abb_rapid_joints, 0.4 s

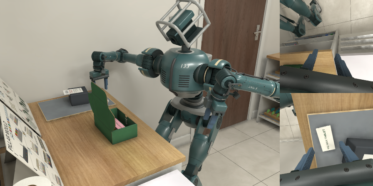R joints 109 108 -96 127 -87 104 -60, 260 -453 91, 0 0 -100, 98 -19 0, 70. L joints 110 83 -89 120 114 -97 -3, 340 314 163, 0 -25 -97, 71 68 -18, 48. Torso joints 260. Base. Camera 1265 732 709, -70 -60 -39, -65 76 -1
T_ROB_R: MoveAbsJ [109.1,108.0,-95.9,126.6,-87.3,103.5,-59.7], vmax, fine, tool0;
T_ROB_R: g_MoveTo 70.1;
T_ROB_L: MoveAbsJ [109.7,82.5,-89.2,120.0,114.3,-96.8,-3.3], vmax, fine, tool0;
T_ROB_L: g_MoveTo 47.6;
Set_torso [260.4];
Set_base [0.0,0.0,0.0];

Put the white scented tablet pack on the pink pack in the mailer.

T_ROB_R: MoveAbsJ [104.1,109.7,-105.1,127.4,-94.8,91.6,-60.9], vmax, fine, tool0;
T_ROB_L: MoveAbsJ [109.6,82.6,-89.2,120.1,114.2,-96.7,-3.3], vmax, fine, tool0;
